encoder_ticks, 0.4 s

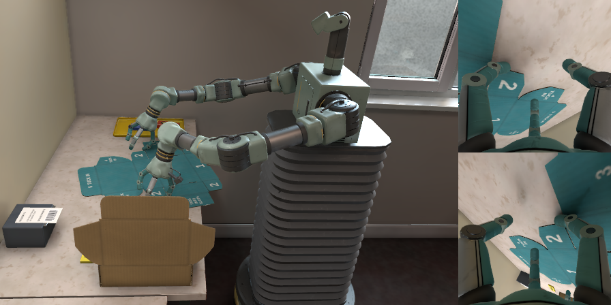R joints 66 27 -60 53 -141 73 45, 738 -256 815, 46 13 -88, -66 71 -24, 78, tips 0 -49 147, 40 22 147, -41 24 147. L joints 77 21 -90 73 -144 91 106, 642 131 810, 28 8 -96, 22 96 15, 96, tips 0 58 146, 44 -27 147, -50 -29 147. Torso joints 339. Base. Camera 547 1366 1627, -12 -88 -46, -99 9 8
2797,2352,1360,2648,448,2876,2558,78,0,-49,147,40,22,147,-41,24,147,2923,2281,1022,2884,408,3082,3253,96,0,58,146,44,-27,147,-50,-29,147,339,0,0,2048

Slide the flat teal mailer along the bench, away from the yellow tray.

2780,2443,1279,2900,356,3033,2812,85,0,-48,147,47,27,148,-41,24,147,2917,2331,1021,2933,429,3029,3156,101,0,59,147,52,-29,147,-51,-29,147,338,0,0,2048
